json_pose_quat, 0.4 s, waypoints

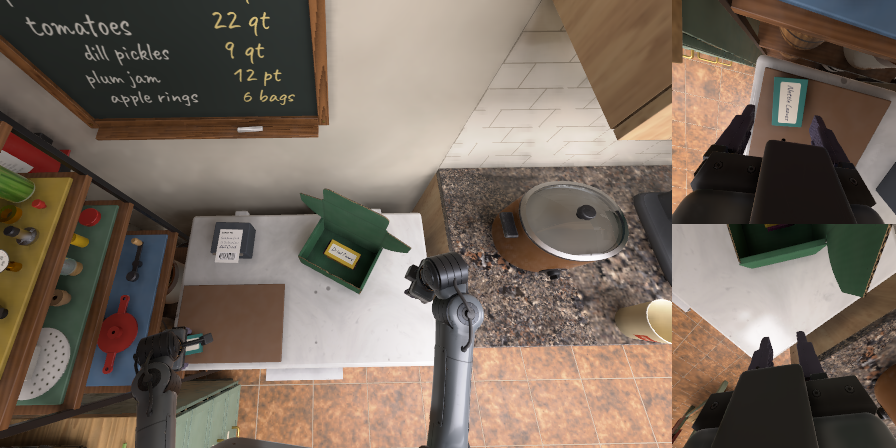R 362 -186 1055, 1 5 -100, 93 -37 0, 36. L 124 444 923, -5 20 -98, 98 20 -1, 80. Base. Camera 216 7 1828, 36 4 -93, 12 -99 0
{"right": {"position": [0.362, -0.186, 1.055], "rotation": [0.015, -0.828, -0.560, -0.019], "gripper": 0.036}, "left": {"position": [0.124, 0.444, 0.923], "rotation": [0.084, -0.627, -0.772, -0.063], "gripper": 0.080}, "base": [0.000, 0.000, 0.000]}

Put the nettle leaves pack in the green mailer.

{"left": {"position": [0.129, 0.458, 0.930], "rotation": [0.085, -0.591, -0.800, -0.063]}}
